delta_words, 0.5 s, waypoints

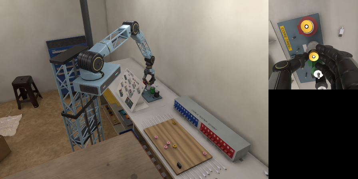R 136 1048 1814, -1 100 0, 98 1 19, 24, tips 0 -24 176, 30 15 177, 0 24 178, -30 16 177. Base. Camera 1156, -1 53 85, 100 2 0

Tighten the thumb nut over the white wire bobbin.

R right 1 down 1 away 2 tipnear 1 cw 60 close 15t500508497i500500500m500492498r500500500
